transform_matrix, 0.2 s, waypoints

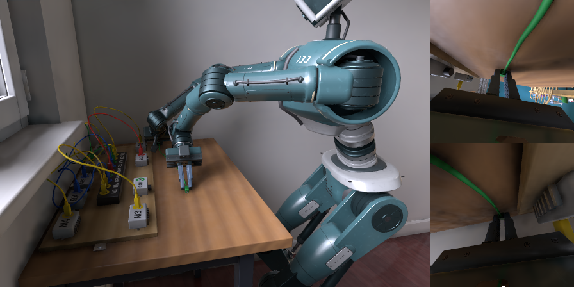R 612 -336 775, 17 -75 -65, 97 22 -1, 11. L 442 84 775, -15 75 -64, -98 -20 0, 11. Base. Camera 342 861 1155, 2 -95 -30, -100 -2 0
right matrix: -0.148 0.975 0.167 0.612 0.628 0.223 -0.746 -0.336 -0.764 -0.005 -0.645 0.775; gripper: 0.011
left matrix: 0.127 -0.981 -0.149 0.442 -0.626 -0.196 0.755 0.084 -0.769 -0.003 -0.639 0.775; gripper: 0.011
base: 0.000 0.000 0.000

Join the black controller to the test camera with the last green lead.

right matrix: -0.143 0.977 0.161 0.611 0.636 0.215 -0.741 -0.329 -0.758 -0.004 -0.652 0.800; gripper: 0.000
left matrix: 0.140 -0.979 -0.149 0.444 -0.632 -0.204 0.748 0.077 -0.763 -0.010 -0.647 0.800; gripper: 0.000
